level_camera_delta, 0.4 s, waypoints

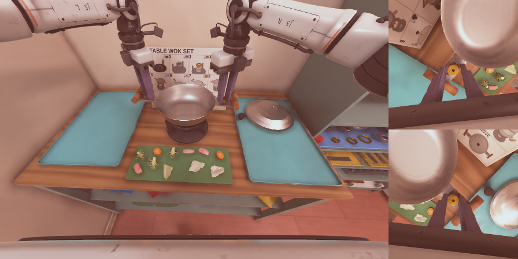R 115 307 418, 0 100 0, 88 0 48, 26. L -185 307 448, -2 100 -2, 66 0 -75, 35. Base. Head 0 50. Camera 493, 0 77 64, 100 0 0

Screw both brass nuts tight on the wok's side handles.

R500500500500500500475 L500500500500500500465 B500500500
